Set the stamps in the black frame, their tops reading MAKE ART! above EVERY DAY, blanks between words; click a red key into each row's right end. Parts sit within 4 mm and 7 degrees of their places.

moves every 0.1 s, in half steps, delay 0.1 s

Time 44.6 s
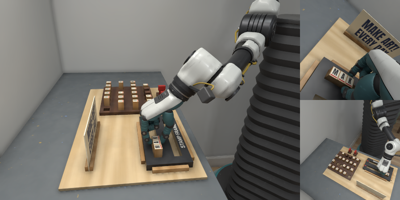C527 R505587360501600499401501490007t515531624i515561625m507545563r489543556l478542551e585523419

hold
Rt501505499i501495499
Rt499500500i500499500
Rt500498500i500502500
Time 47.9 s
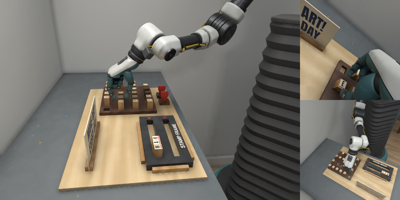C527 R475580413500600500401500488016t515525624i516569625m507544574r490540566l479540559e568528458

R503512499
R504522501
R503526499
R503522499
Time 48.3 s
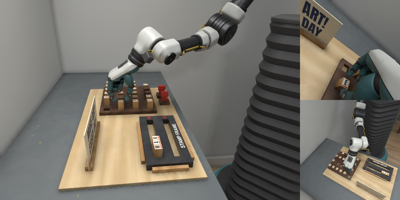C527 R475584413500600500401500488016t515525624i516569625m507544574r490540566l479540559e568528457

R502512501
R503504502
hold
R503498499
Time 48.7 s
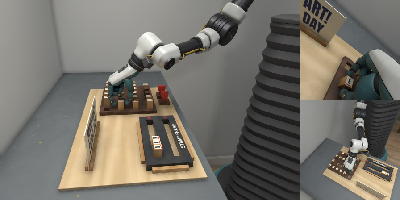C527 R475587413500600500401500488016t515525624i516569625m507544574r490540566l479540559e569528456

hold
hold
Rt500504500i499496500
hold
Ri500495500
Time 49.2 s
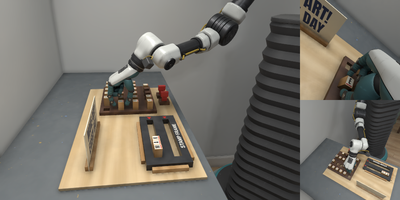C527 R475587413500600500401500488015t515526624i515568625m507544574r490540566l479540559e569528456

Rt500503500i501495500m499499500
Rt500503500
Rt500501501i500499500
Rt500503499i500496498
